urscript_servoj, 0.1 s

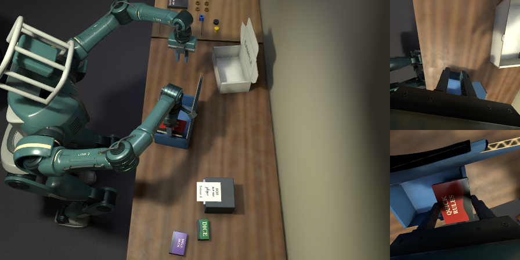R joints 111 10 -102 76 -68 87 -103, 490 -4 108, 0 0 -100, -23 -97 0, 73. L joints 112 42 -92 74 -77 107 -68, 525 278 191, 1 0 -100, 98 -21 1, 25. Torso joints 189. Base. Camera 499 -802 1374, 6 52 -85, 100 -1 6
servoj([1.9430, 0.1716, -1.7868, 1.3256, -1.1793, 1.5260, -1.8050]) # right
rq_move(85) # right
servoj([1.9591, 0.7329, -1.5993, 1.2952, -1.3525, 1.8628, -1.1905]) # left
rq_move(197) # left
set_torso([0.189])
set_base([0.000, 0.000, 0.0000])

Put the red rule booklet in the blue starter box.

servoj([1.9032, 0.0094, -1.7747, 1.1022, -1.1867, 1.5507, -1.8736]) # right
rq_move(94) # right
servoj([1.9594, 0.7327, -1.5990, 1.2959, -1.3518, 1.8631, -1.1895]) # left
